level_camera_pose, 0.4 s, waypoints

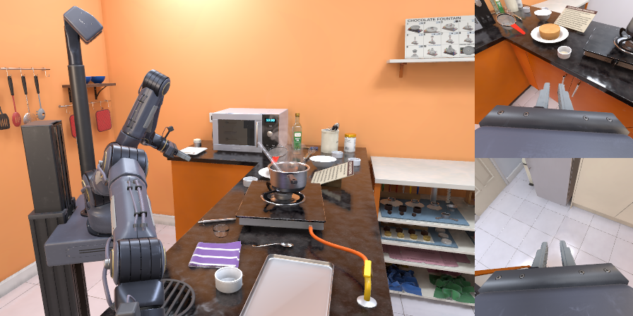R -124 449 341, 14 77 -63, -97 0 -23, 24. L -254 406 1679, 80 54 26, 27 7 -96, 16. Base. Camera 1430, 0 24 97, 100 1 0
R469612335514577437403500477024 L437601670580554526527507404016 B500500500

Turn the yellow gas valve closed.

L437602670580555526527506404016 B493503639
